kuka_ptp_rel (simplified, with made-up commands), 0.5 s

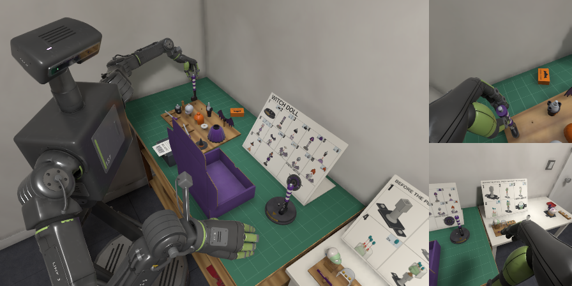R joints 42 47 -6 116 70 -94 47, 472 -233 349, 1 50 -86, 100 0 1, 96, tips 15 -12 123, 21 106 124, 4 106 125, -13 107 122, -28 104 102. L joints 122 119 -107 62 99 -62 -13, 210 764 186, 21 -27 -94, -75 -66 2, 11, tips 14 -33 124, 25 -58 126, 6 -60 125, -10 -41 58, -21 -40 53. Torso joints 459. Base. Camera 485 -584 954, -9 73 -68, 99 11 -1

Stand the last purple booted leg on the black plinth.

R: PTP_REL {A1 -0.07, A2 0.04, A3 0.08, A4 -0.02, A5 0.05, A6 0.03, A7 -0.06}
L: PTP_REL {A1 -3.80, A2 -0.56, A3 6.48, A4 2.24, A5 -1.46, A6 -3.13, A7 3.70}
L: GRIP(0.0)
L: SET_ring({ring_x -0.8, ring_y -2.9, ring_z -2.7})
L: SET_little({little_x -0.5, little_y -1.4, little_z -2.4})
